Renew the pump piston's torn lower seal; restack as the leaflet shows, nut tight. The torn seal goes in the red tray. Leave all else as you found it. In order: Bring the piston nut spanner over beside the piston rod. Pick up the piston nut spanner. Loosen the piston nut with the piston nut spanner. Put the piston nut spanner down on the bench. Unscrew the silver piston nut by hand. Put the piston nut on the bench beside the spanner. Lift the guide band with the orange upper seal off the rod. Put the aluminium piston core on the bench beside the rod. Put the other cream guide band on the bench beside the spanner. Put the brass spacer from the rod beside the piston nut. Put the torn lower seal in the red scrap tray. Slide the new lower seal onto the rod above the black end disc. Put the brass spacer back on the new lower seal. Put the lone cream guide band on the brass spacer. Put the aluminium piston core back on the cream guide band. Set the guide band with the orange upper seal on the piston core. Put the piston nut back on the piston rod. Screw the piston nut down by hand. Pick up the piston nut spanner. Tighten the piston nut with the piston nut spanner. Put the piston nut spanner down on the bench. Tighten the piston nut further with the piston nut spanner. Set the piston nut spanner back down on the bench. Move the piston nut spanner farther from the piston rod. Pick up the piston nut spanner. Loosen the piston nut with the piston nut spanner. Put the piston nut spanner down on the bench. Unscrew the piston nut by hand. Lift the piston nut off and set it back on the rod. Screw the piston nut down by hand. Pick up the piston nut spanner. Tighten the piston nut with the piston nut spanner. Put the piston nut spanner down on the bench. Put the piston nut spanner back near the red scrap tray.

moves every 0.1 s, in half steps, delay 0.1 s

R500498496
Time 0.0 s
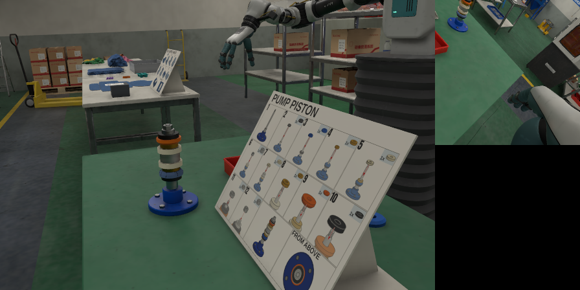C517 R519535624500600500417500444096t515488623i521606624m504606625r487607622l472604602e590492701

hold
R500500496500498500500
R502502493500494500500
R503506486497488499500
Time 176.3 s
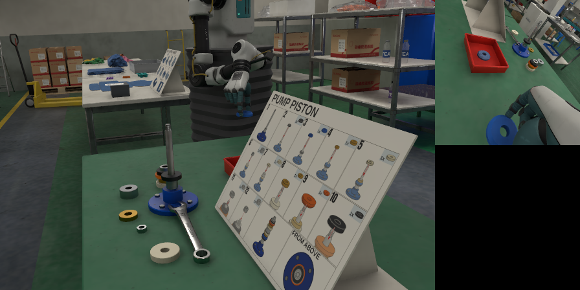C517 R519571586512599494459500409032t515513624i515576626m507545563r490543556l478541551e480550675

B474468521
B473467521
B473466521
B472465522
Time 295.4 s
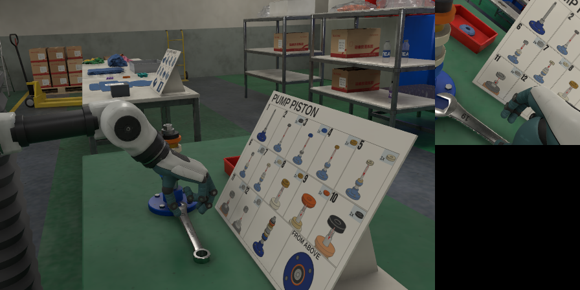C517 R483586432502600506594496533032t514523624i523571625m507571625r490541566l479539560e380534407

R497536503t501500500
R497544503498502501500
R497544503498502501500
R497534503500502500500
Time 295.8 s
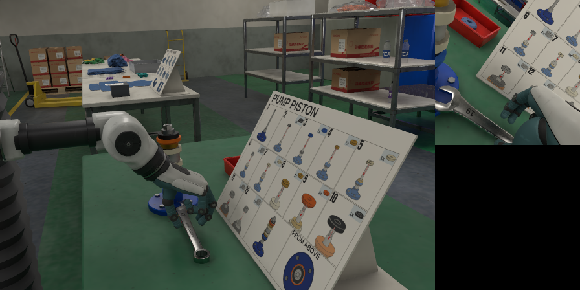C517 R482595432501600506595497531032t515523624i523570625m507570625r490541566l479539560e380537411

R499520503
R498512501
hold
hold
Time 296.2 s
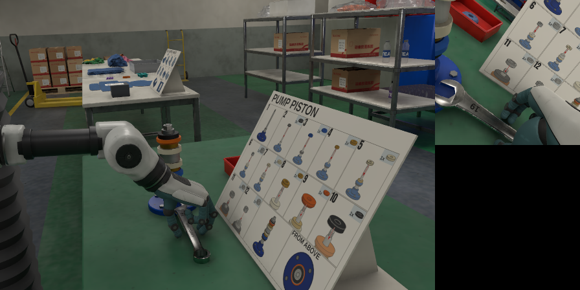C517 R483598432502600506595497531032t515523624i523570625m507570625r490541566l479539560e380538413

hold
Rt499500500
hold
R499500503
R498496501t499501500
R498494501
hold
R499494503
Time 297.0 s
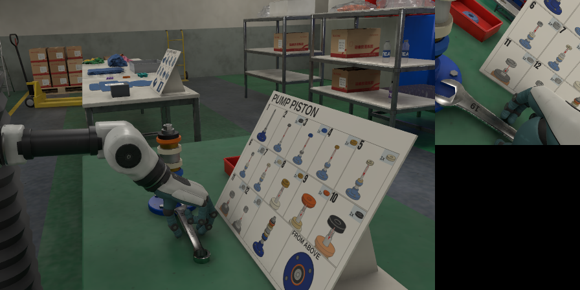C517 R482598432501600506595497531031t515524624i523570625m507570625r490541566l479539560e380538413

Rt500499500
hold
hold
R499496503
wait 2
R497496503
Rt501505500i500496500m500495500
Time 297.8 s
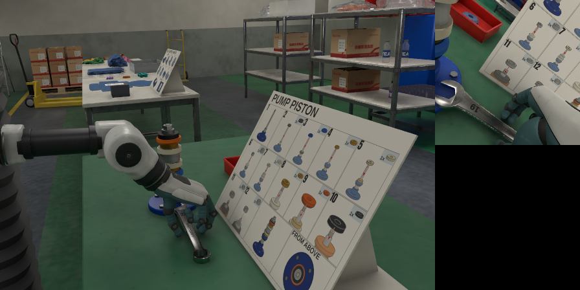C517 R483597432501600506595497531031t514523624i523570625m507570625r490541566l479539560e380538413

hold
Ri500496500m500495500
Rt500504500i500496500m500495500
Ri500496500m500495500
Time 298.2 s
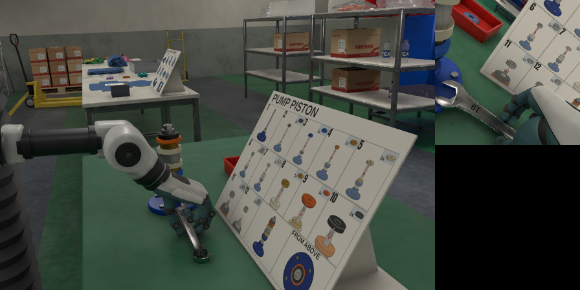C517 R482597433501600506595497531022t515528624i523565625m507564625r490541566l479539560e380538413

Rt500504500i500496500m500495500
Rt500499500i500496500m500500499
Rt500501500i500501500m500498499
Rt501508498i500498499m499495498r500500499l500500499
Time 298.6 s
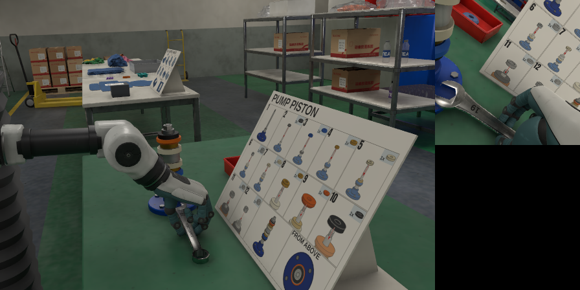C517 R482597433501600506595497531018t515529625i524562625m507562625r490541566l479539560e380538413

Rt501516495i499495498m499492497r500500497l500500497
Rt502520493i499492497m499491496l501500497
R500492500t501518494r500500497
R499482498m500490496r500500497l501501497
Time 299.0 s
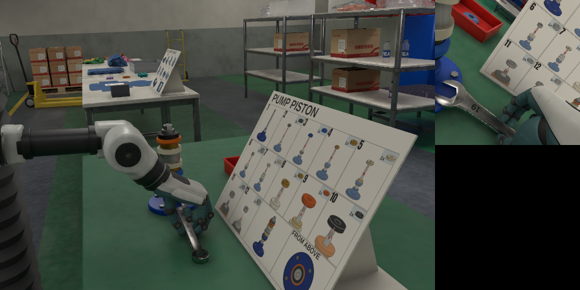C517 R482597433501600506595497531014t515532624i523562625m506561625r490541563l479539557e380538413

R505462490
R507446480r500500497l500500498
R508440476r500500497l500500498
R504452477
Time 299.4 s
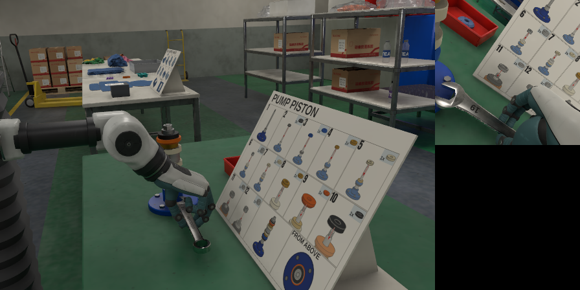C517 R484589429502600506595497531015t515531624i524561625m507561625r491541559l479539554e381534407

R502470489r500501497l500501498
hold
R499494503
Rr499501499l500501499
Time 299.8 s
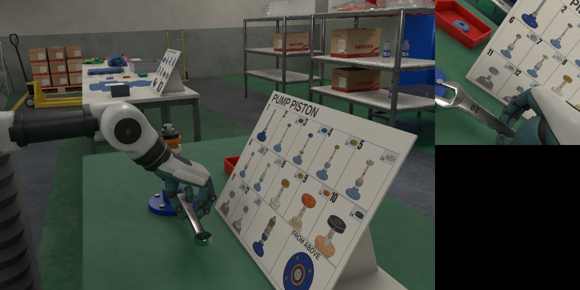C517 R484586427501600506595497531015t515531624i524561625m507561625r491541557l479540552e381533405

hold
R501490502500498500500t502522492i498490497m499488495r499501499
R506478504500496500500t502523491m498487494r500501499
R518454512500490500500t502524491i498489496
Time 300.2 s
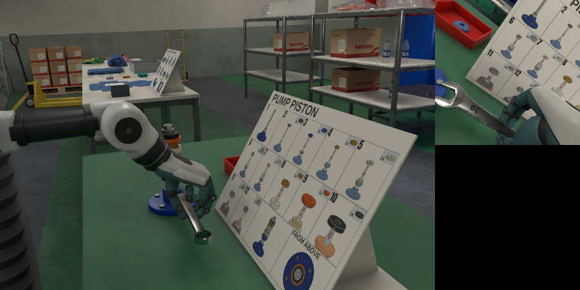C517 R484586427501600506595497532014t515532624i523561625m507560625r490542556l478541551e381532404

R531426520500484500500m499487494
R545402527500476500500
R551390532500472500500
R549392537500470500500
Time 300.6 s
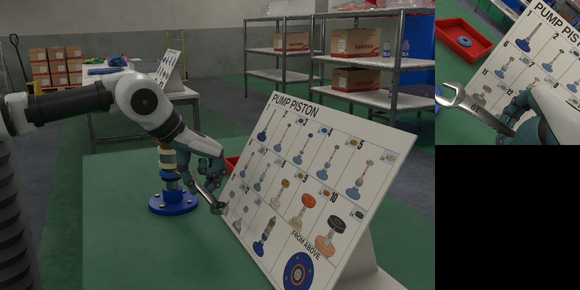C517 R491572431500600506590497543014t515532624i523561625m506560625r490543556l478541551e388529405

R541396544499468498500
R524416551499466498500
R502440555499470498500
R486466546500478500500
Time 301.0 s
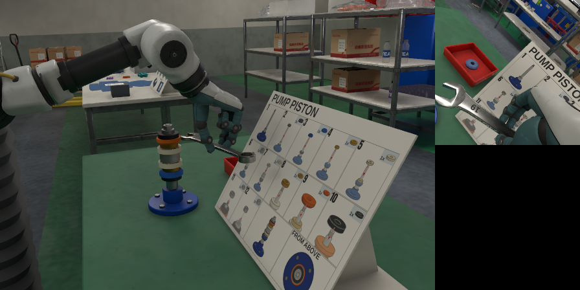C517 R498554440500600506579496561014t515531624i523561625m506560625r490543556l478541551e401523411

R479484530
R484494515
hold
R496496501
